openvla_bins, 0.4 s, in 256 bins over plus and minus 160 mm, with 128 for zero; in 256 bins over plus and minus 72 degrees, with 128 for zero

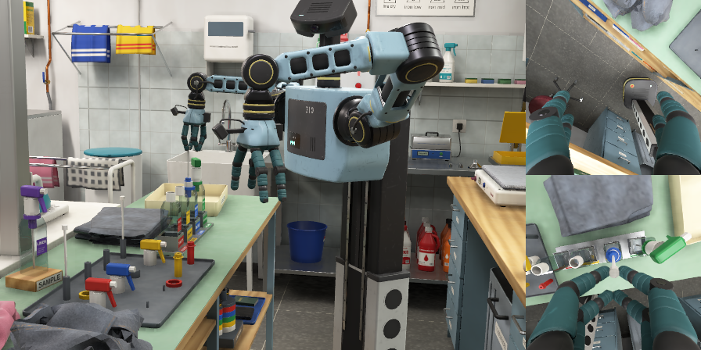R -237 -96 2297, -10 97 21, 33 -16 93, 9, tips 18 -11 131, 19 14 131, -19 6 129, -19 -8 129. L -10 26 1285, -2 99 17, -44 -16 88, 112, tips 19 66 131, 19 -66 131, -19 -66 131, -19 66 131. Base. Camera 599, 2 -99 -16

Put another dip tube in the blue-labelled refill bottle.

127 181 137 128 128 128 0 128 128 128 128 128 128 128 128 128 128 128 128 128 128 128 128 128 128 255 128 128 128 128 128 128 128 128 128 128 128 128 128 128 128
